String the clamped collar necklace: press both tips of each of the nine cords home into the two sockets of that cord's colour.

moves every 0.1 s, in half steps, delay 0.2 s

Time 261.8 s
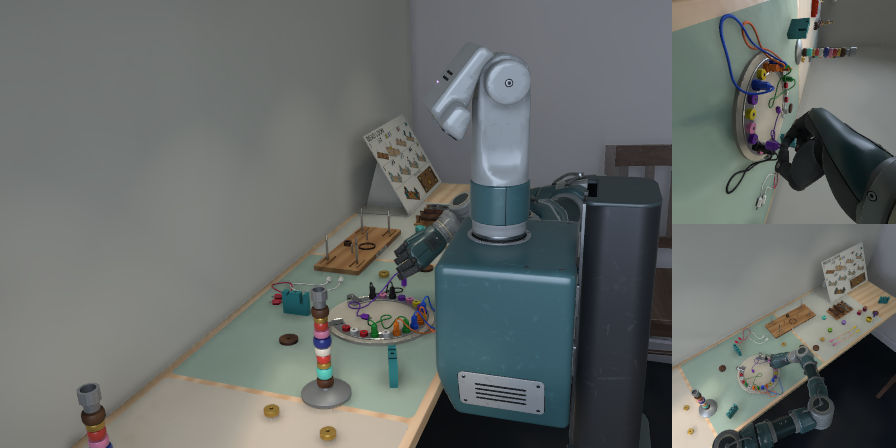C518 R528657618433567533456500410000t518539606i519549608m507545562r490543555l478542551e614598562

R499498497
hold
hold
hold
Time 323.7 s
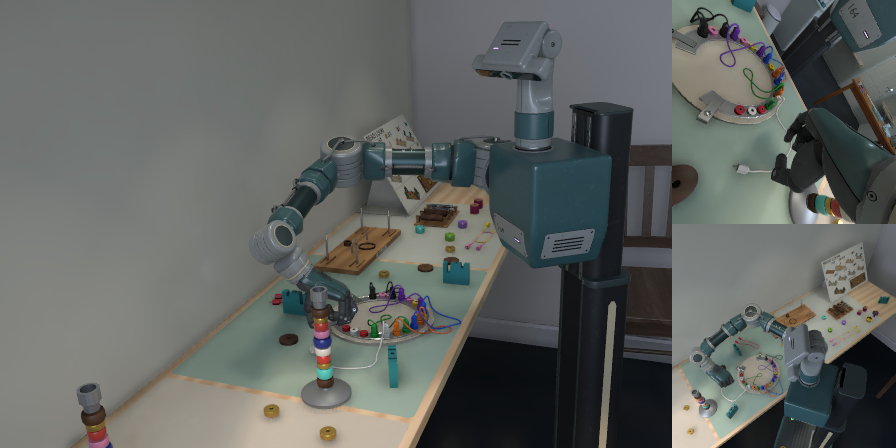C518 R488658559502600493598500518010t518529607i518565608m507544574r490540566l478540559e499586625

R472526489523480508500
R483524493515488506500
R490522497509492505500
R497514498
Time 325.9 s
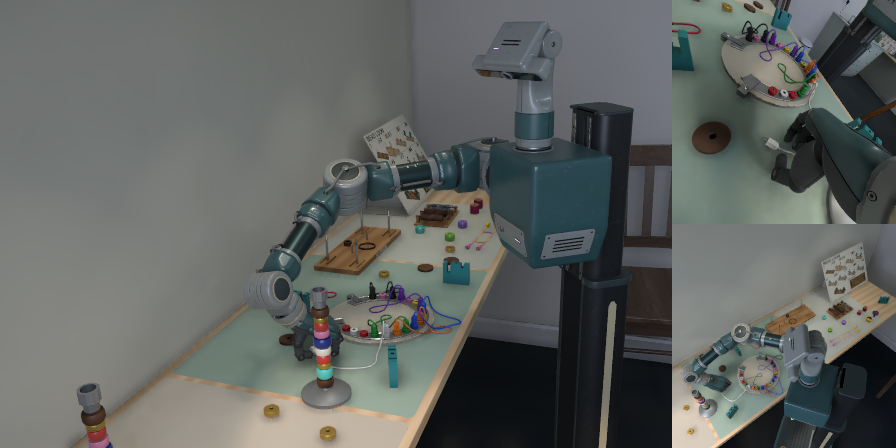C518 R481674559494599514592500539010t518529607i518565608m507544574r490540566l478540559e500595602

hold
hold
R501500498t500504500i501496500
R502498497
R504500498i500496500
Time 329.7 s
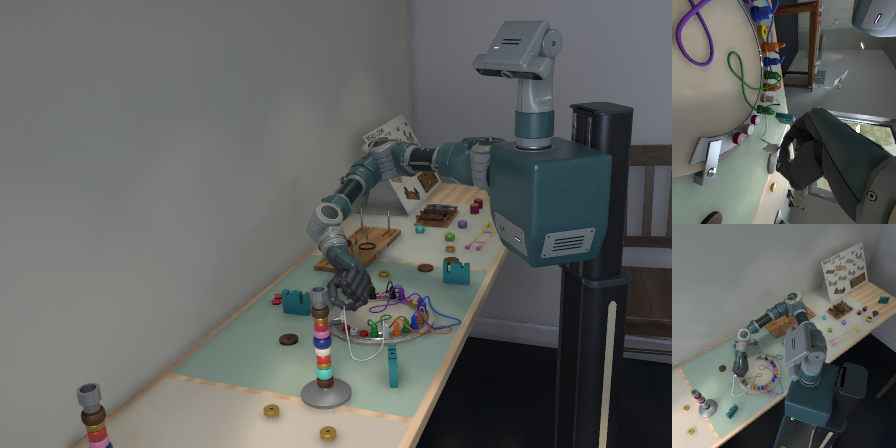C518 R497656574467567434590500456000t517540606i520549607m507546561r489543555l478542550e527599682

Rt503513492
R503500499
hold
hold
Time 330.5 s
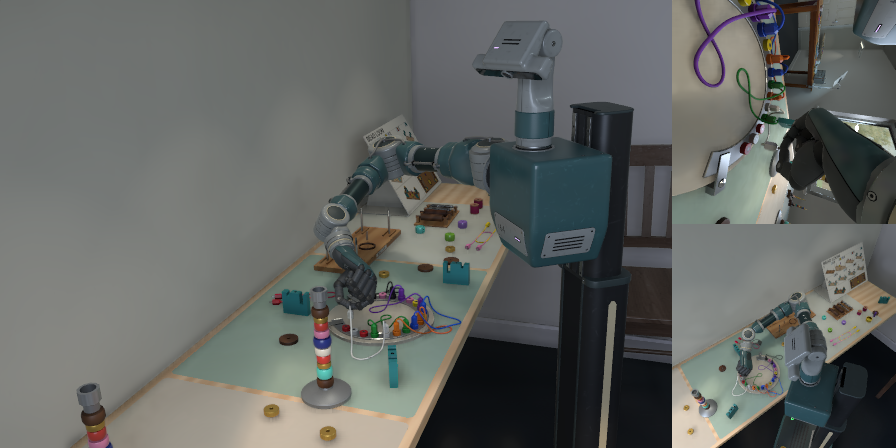C518 R499657577467567433590500455000t516539606i519549608m507546562r490543555l478542550e530599685

hold
hold
hold
hold
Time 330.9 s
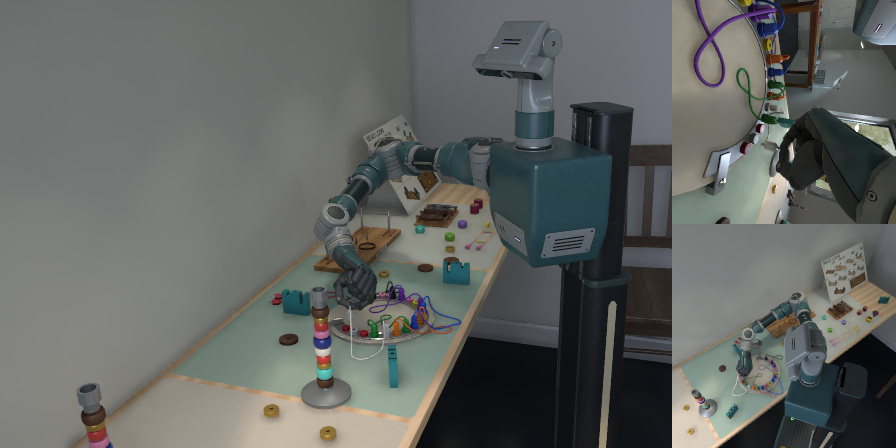C518 R499657577467567433590500455000t516539606i519549608m507546562r490543556l478542551e530599685

R505502496
R508506493
R509508492
R508508493
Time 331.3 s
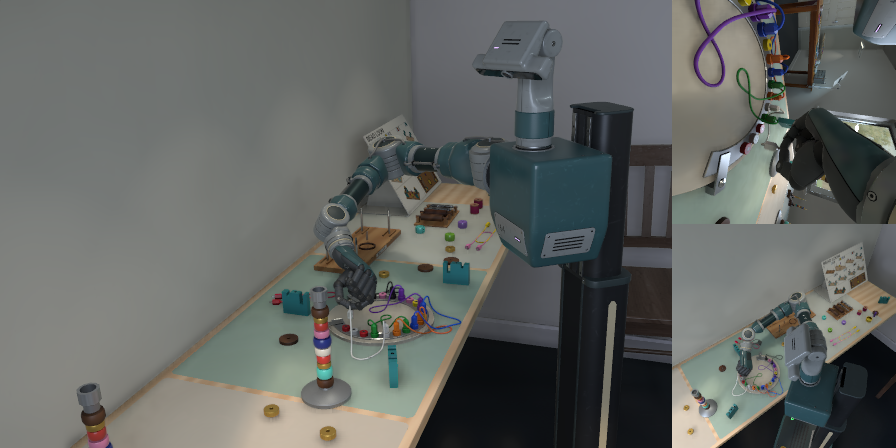C518 R499657577467567433589500455000t516539606i519549608m507546562r490543556l478542551e530599685

R507508495e498498499
R505508496e497496498
R502506497
R501506498
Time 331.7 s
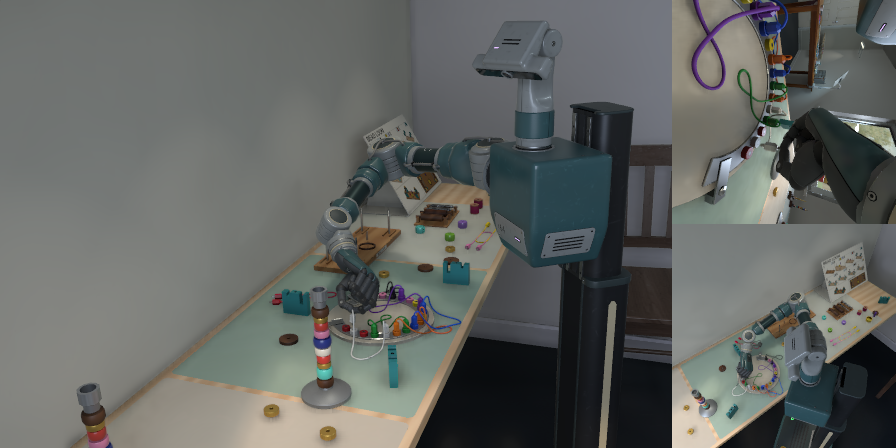C518 R501659576467567433589500455000t516539606i519549608m507546562r490543556l478542551e529599684

R501504498
R502504497
R502504497
R501506498
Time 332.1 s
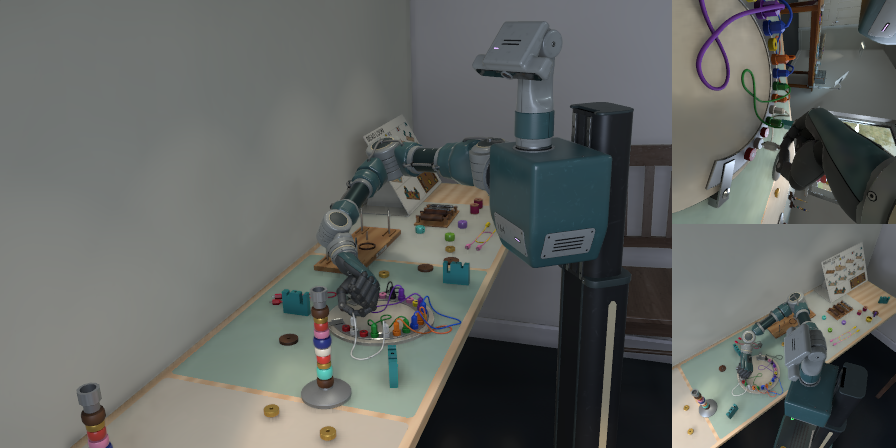C518 R500660576467567433590500455000t516539606i519549608m507546562r490543556l478542551e529600684

R502508501
R502510501
R502512501
R502512501t503516490i503486489
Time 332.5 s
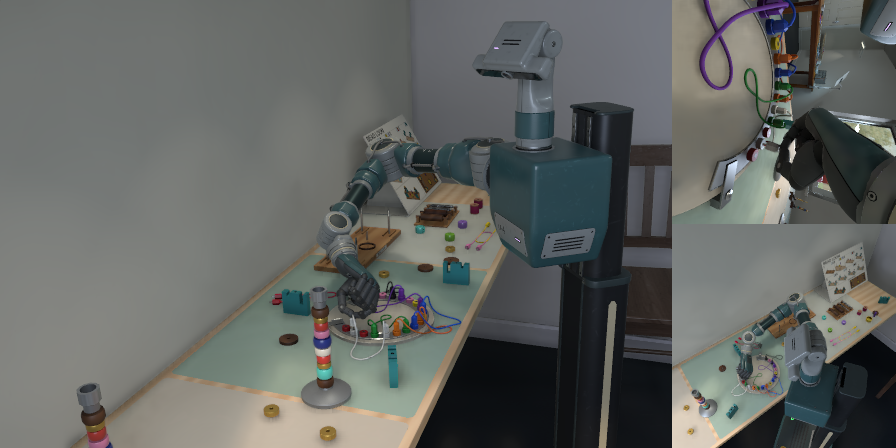C518 R500661575467567433590500456000t516539606i519549608m507546562r490543556l478542551e529600683

R502512501t504518488i504484487
Rt504520486i504482485
Rt505523484i505480483
Rt506525482i506478480
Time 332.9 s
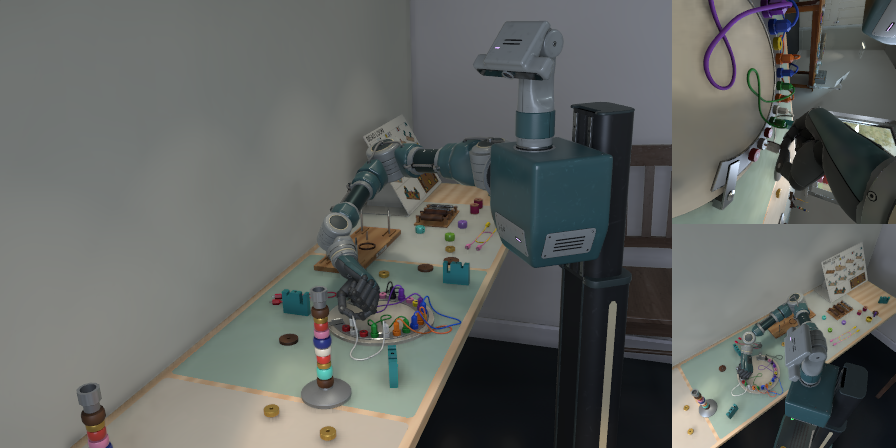C518 R500662575467567433590500456000t516539606i519549608m507546562r490543556l478542551e529601683

R503512502t506525481i506478479
R502520504
R503526506
R503530506
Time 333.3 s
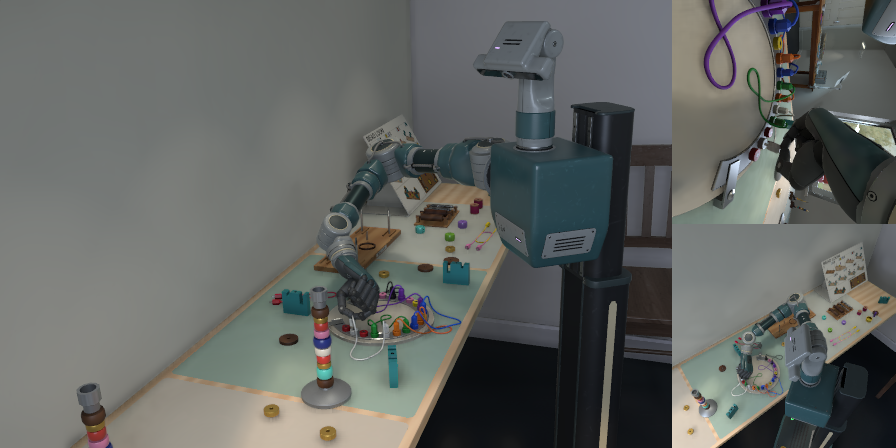C518 R500662575467567433590500456000t516540606i519549608m507546562r490543556l478542551e529601683

R506532506t505523484i505479483
R507532504t505521486i505481485m500499501
Rt504519488i504483486m500499502r500499501l500499501
R506512497t505519488i504482486
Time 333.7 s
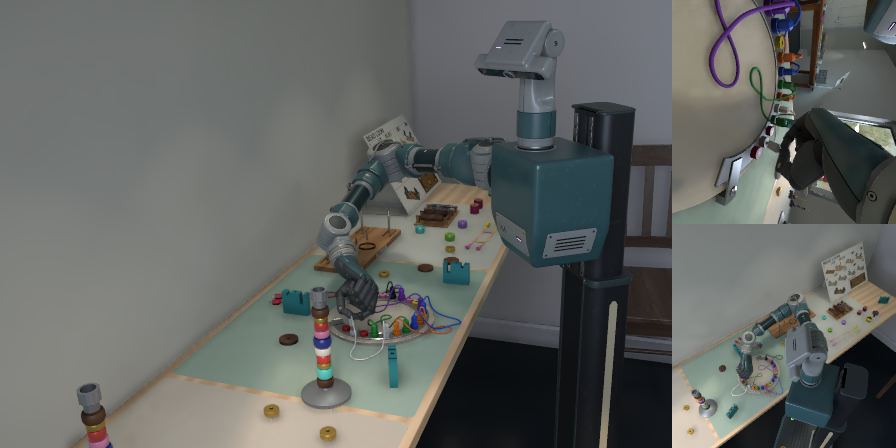C518 R500662576466566433589501455000t516540606i520549607m507546562r490543556l478542551e529601683

R509502496t506520487i505482485
R508496493
R506492494t506521486i505481484
R503494495t506522485
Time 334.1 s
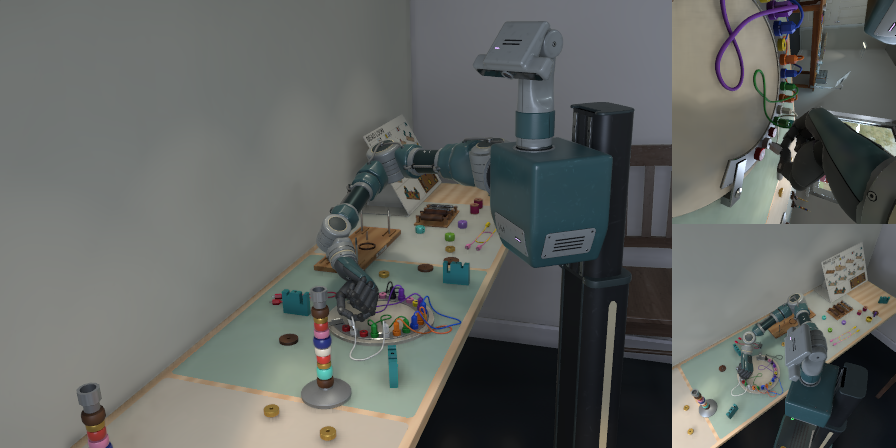C518 R500663576467567434590500455000t515540606i520549607m507545564r490542557l478541552e529601683

Ri505480483
Rt506522484i505480482
Rt506523484
Rt506523483i505479481
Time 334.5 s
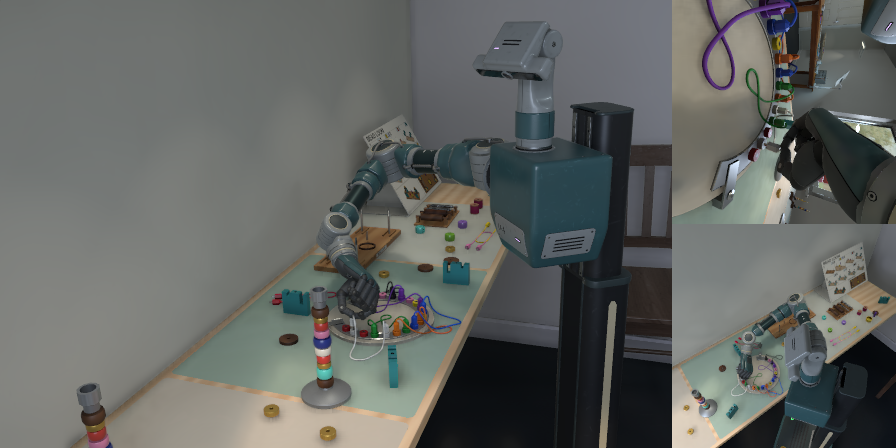C518 R500662575467567433590500455000t515540606i520549607m507545564r490542557l478541552e529601683

Rm500500499
R502502501t507524482i506478480r500501499
R502504504t507525481l501501499
R502506504
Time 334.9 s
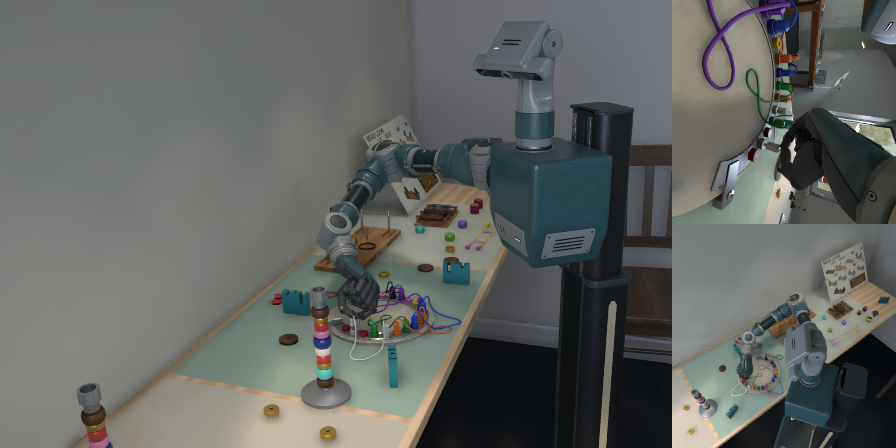C518 R500662575467567433590500455000t515540606i520549607m507545564r490542557l478541552e529601683

R502510504
R502512501
R502512501
hold
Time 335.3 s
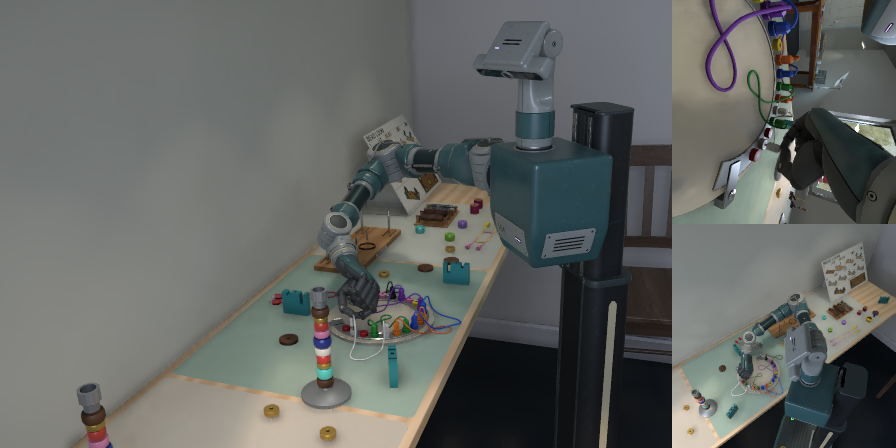C518 R500662576467567433590500455000t515540606i520549607m507545563r490543556l478542551e529601684

hold
R504512500
R505514498
R505524498
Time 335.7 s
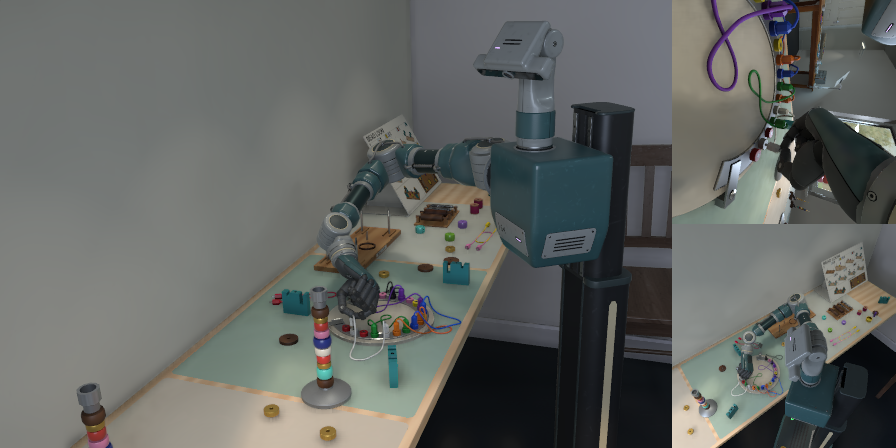C518 R500662576467567433590500455000t515541606i520549607m507545563r490543556l478542551e529601684

R504532500
R503534502e498504499
R502536504t507524482e498508496
R499536502
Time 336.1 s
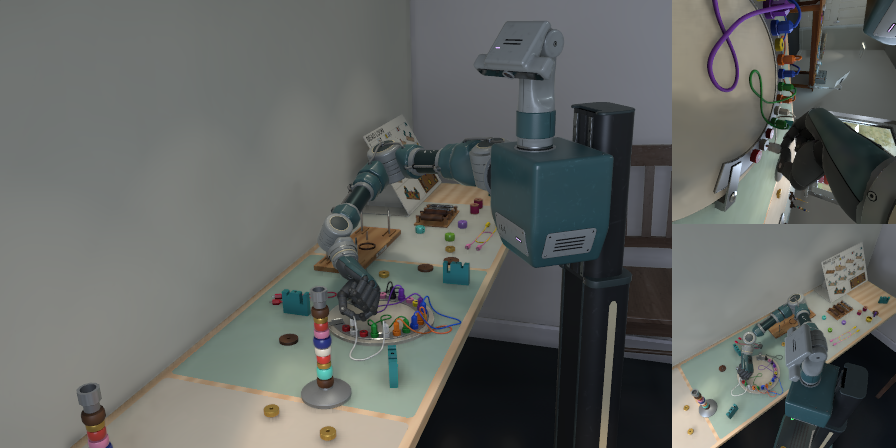C518 R501663576466566433590500455000t515541605i520549607m507545563r490543556l478542551e529602684

hold
R493526501500502500500
hold
R491526500
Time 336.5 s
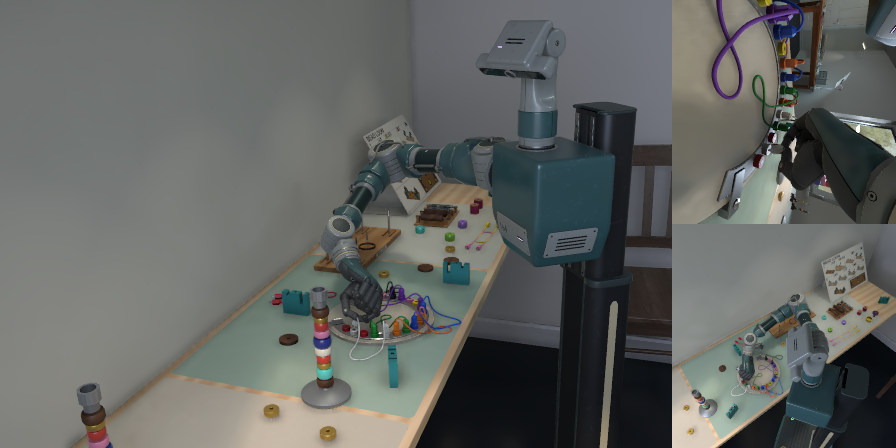C518 R502664576467567433590500456000t514541605i520550606m507545563r490543556l478542551e529601683

R491524500
R491512500
R489500499
R489492496
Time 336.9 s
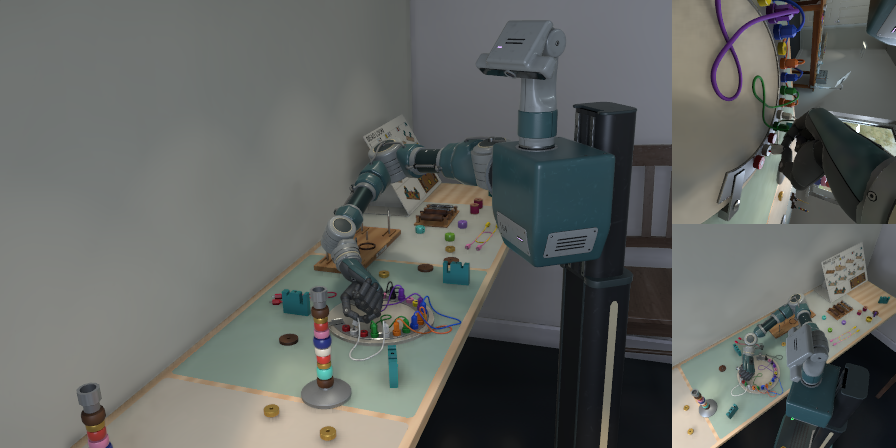C518 R502664576466567434589500455000t514542604i520550606m507545563r490543556l478542551e529602684

R491488495
R495490497
R500494500t508523482i506478480
Rt508523482
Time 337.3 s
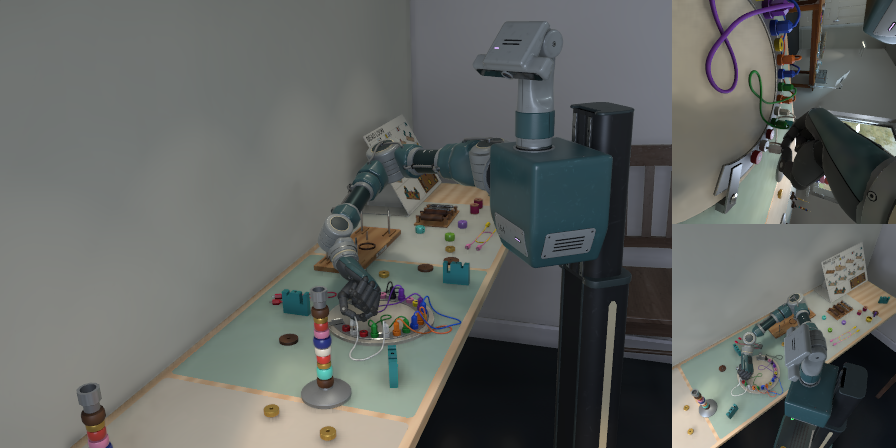C518 R501663575467567434589500455000t514542605i520549607m507545563r490543556l478542551e529601683

Rt508520486i505481484m499501499r500500499
Rt507516490i504484488m500501498r500501498l499501499
R503502499t506512493i503488491m500501498
R503518502t506511494i503489492m500500499
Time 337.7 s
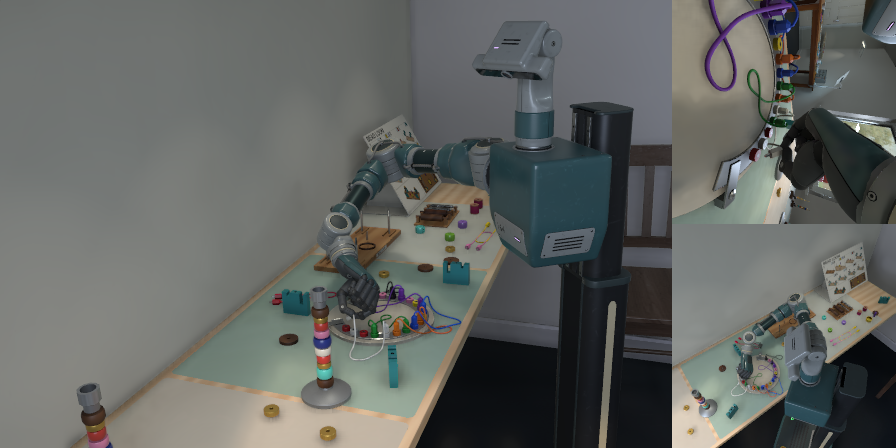C518 R500662576466567434589500455000t513542605i520548607m507545563r490543556l478542551e529601684

R504534505m500500501r500499500l501499500
R502532504l501499501
R502518501r500500501
R503508499
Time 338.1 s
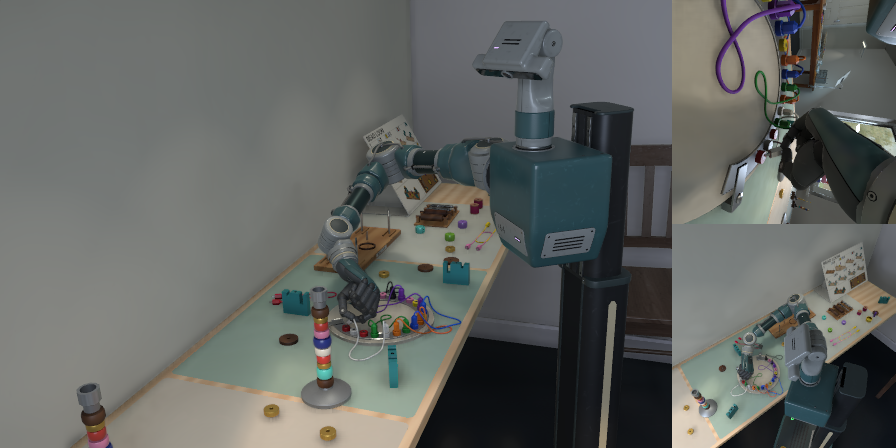C518 R501665576466567434589500455000t513541605i520547607m507546561r490544555l477543550e529602683

hold
hold
hold
hold
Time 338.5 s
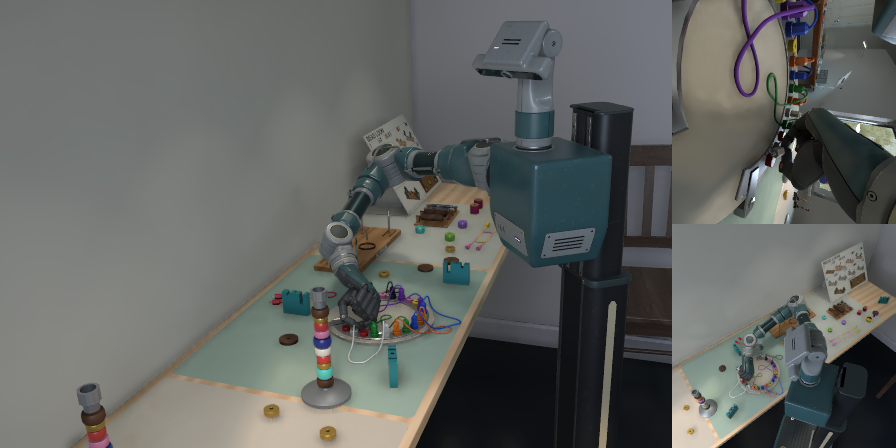C518 R501668577466567433589500455000t513541605i520547607m507546562r490544556l478542551e529604683

R503488499t506509496i502491494e501490503
R503476499t505507497i501493495e501484503
R503466499t505506498i501494496
R504462498t505505498i501495497
R502462497t504504498i500496497m500499501r500499500
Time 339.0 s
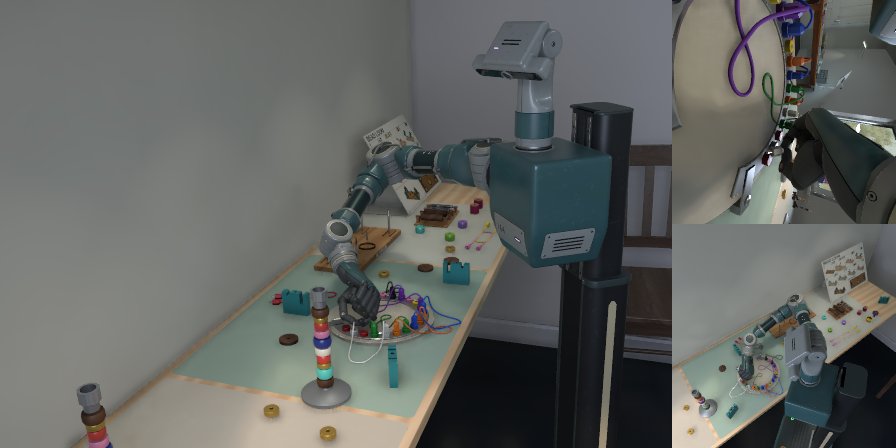C518 R501666577466567434589500455000t513541606i520547607m507546562r490544556l478542551e529602684

R498466495r500499501l501499501
R498478495t505504499i501497498m500499502r500499502
R500490496t504503499m500500502l501499502
Rm500500503r500499502
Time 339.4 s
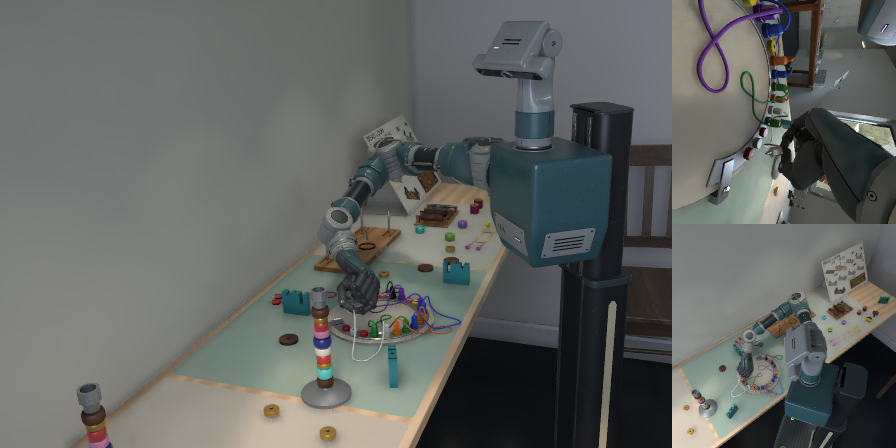C518 R500658576466567434589500455000t514541606i521547607m507545563r490543556l478542551e530599685

R503498499l500500502
Ri499498498m500499502r500499502l500500502
Rm500499502
hold
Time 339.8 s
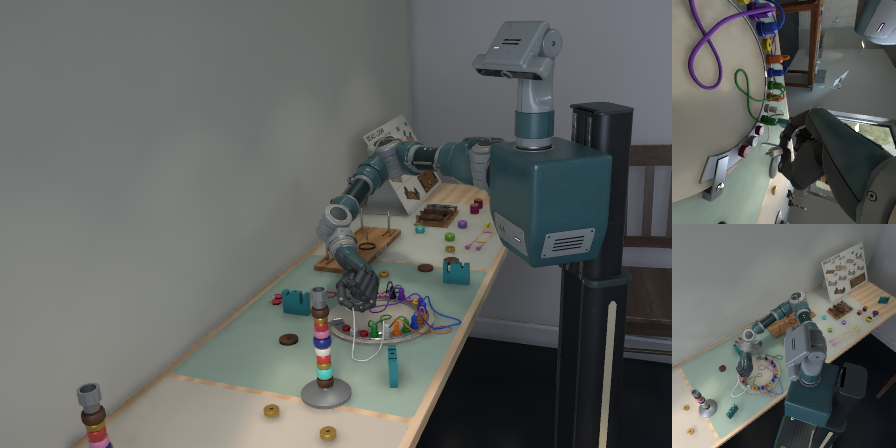C518 R500657576466567434589500455000t514541606i521547607m507545566r490542558l478541553e530599685

R502500497t504504498i500496497r500500501l501499501
R497500489504496498500t506509496i501492494
R492500482509492496500t507513493i503488491m500501499r500501499l500500499
R484500471515486494500t507514492i503487490m500500497r500501497l500501498
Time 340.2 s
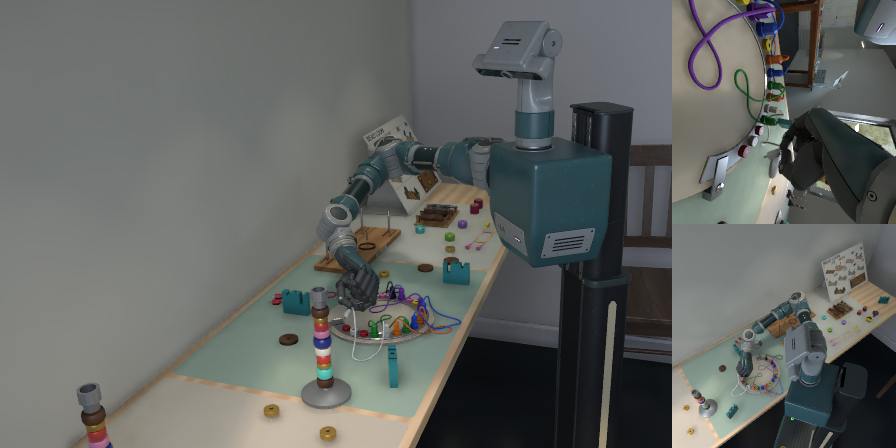C518 R500657576466567434589500455000t512539606i520549608m507544568r490541560l478540555e530599685

R479502463518480492500
R474504453524474490500m500500497r499501497l500501498e424480418
R470506447531470490500l500501498e418478396
R470508444534468492500t507515491m500501498e422478382
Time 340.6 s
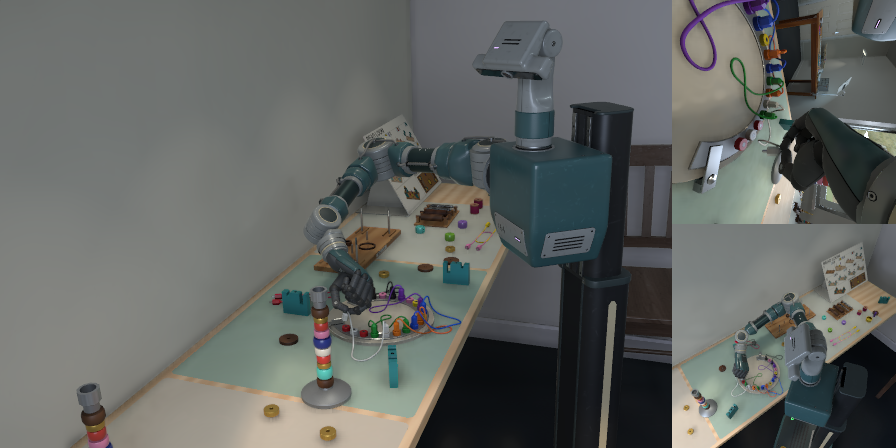C518 R497658571476574437593500464000t513540606i520549608m507544565r490542558l478541553e521598676

R472510448536468493500
R474512457540470495500t507518489i504484487
R477514468540470498500t506515492i503487490r500501499l500500499
R480520482542472499500t507517489i504484487
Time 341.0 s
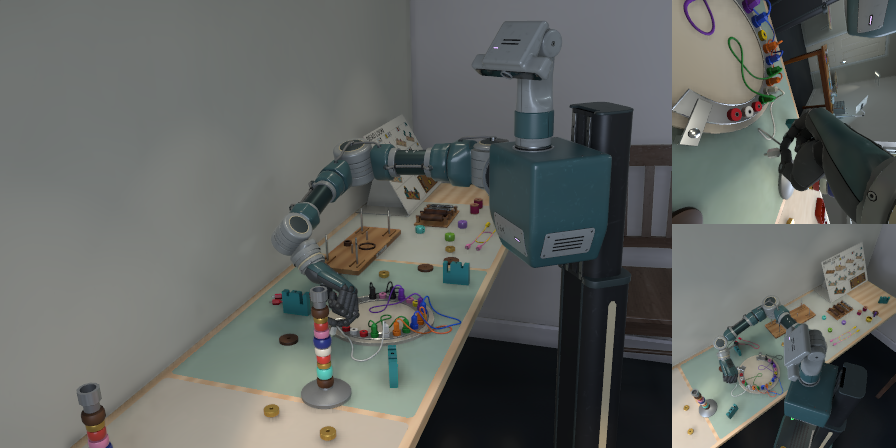C518 R491660560495589455599500489000t513540606i520549608m507545563r490543556l478542551e503593646

R481522494543474501500t506515491i503487489e480490392
R484522505542478503500t506515492i503487490e489490406
R488524509541484505500t507516491i504485489e494492416
R494528510538488506500i503486489e497504427
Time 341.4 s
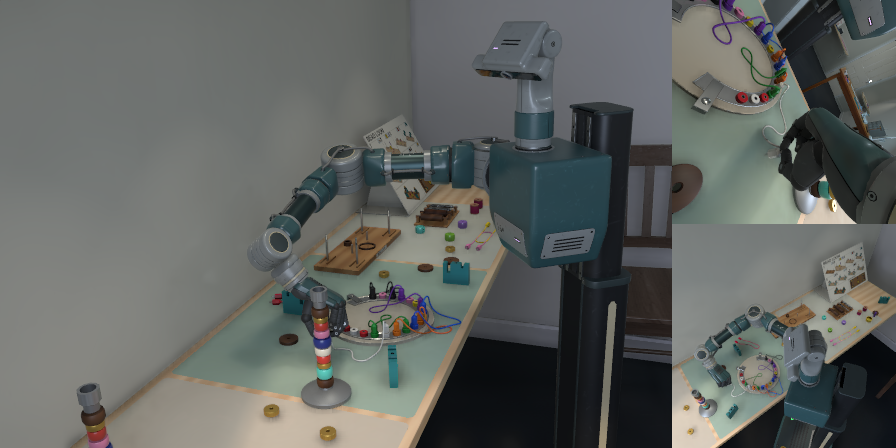C518 R487664558502598480600499506000t513540606i520549608m507545563r490544556l478542550e499591629

R496528507536490506500t506514492i503488490
R500528500529494505500
R503524495523498504500
R504516493514500503500i503488491
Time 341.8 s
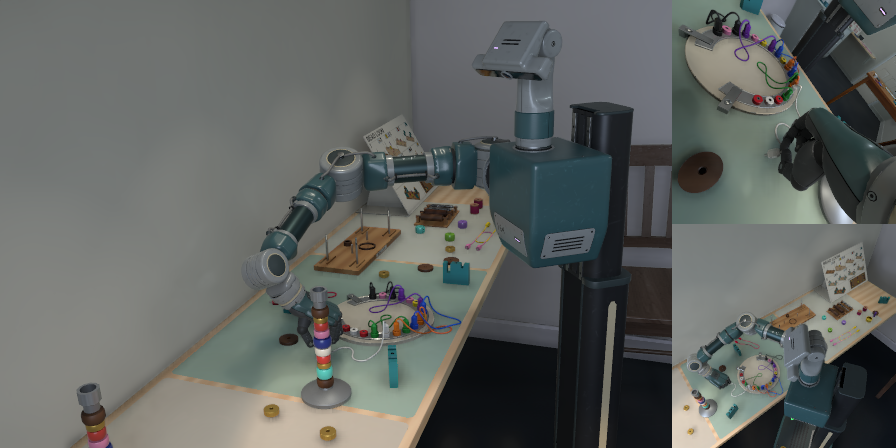C518 R484670561499600507599500517000t513540606i520549608m507545563r490544555l478542550e499591614

R504512493510500503500
R503506495
hold
R504500498
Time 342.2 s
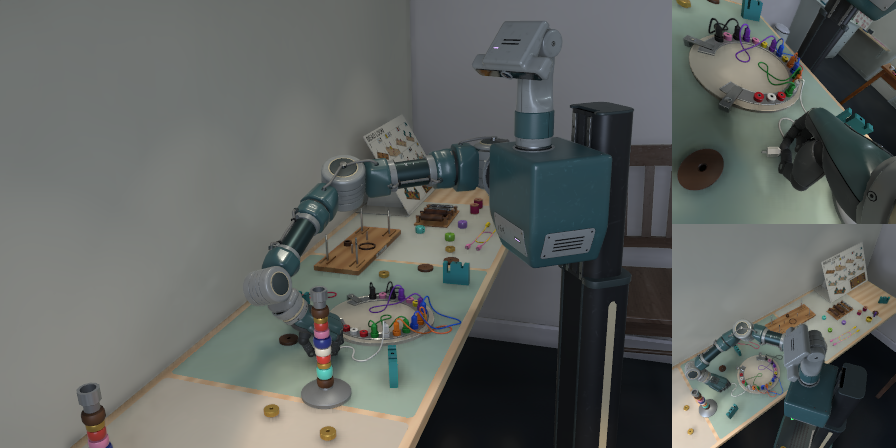C518 R484674561496598519598500517000t513540606i519549608m507545563r490544555l478542550e500594606

hold
R503500499
hold
hold
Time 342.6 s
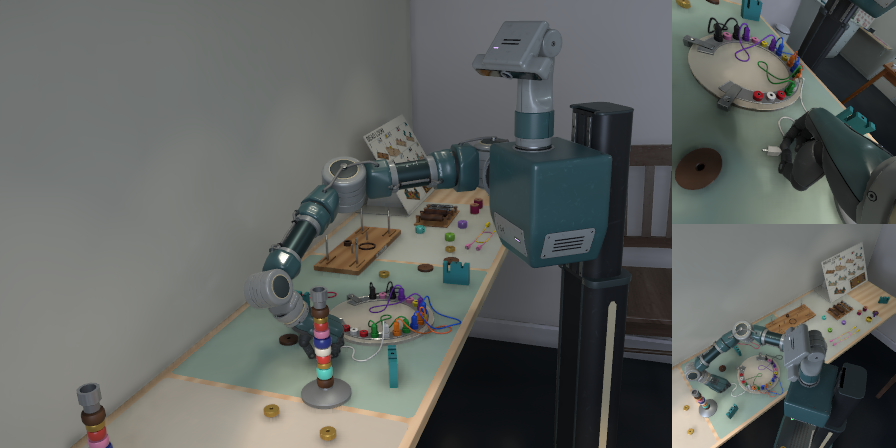C518 R484674561496598520598500518000t513540606i519549608m507545563r490544555l478542550e500594605

hold
R503498499503500499500t506512493i502490492m500500501r500499501l500500501
Rt505503497i500500497m499499505r500499502l501498502
Rt505493499i499512499m499499510r500496506l501497505
Rt505489502i498515501m500500507r500498509l501498508
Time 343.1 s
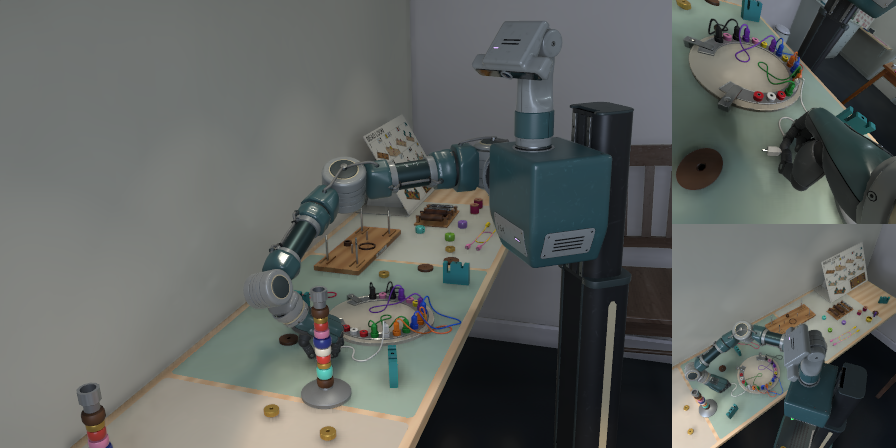C518 R484674561497598521598500518000t513540606i520549608m507545563r490543556l478542551e500594605

R503494495502500501500t506488503i498516502m500500503r500499507
R503488490506500501500t501494501i499507501m500500502r500500504
R502484488508500502500t500499499m500500503r500500502
R504486489509500500500i500499500m500500503
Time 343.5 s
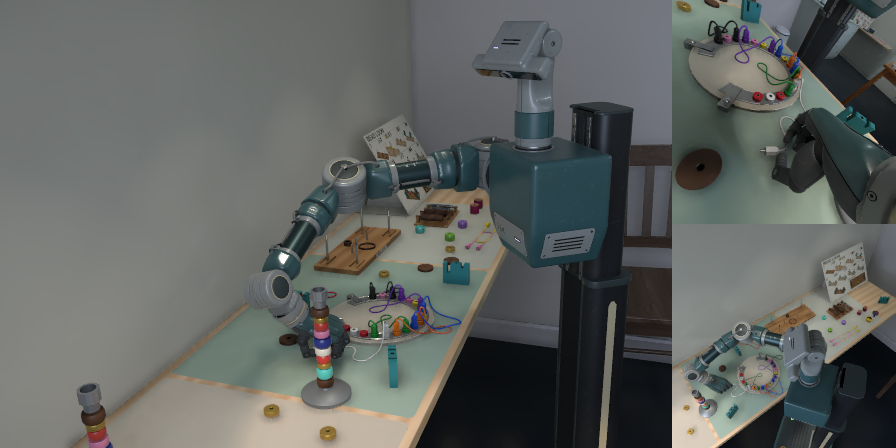C518 R484673560496597522598500518011t518528607i518565608m506544571r490540565l478539559e500594604

hold
R504496498
hold
hold
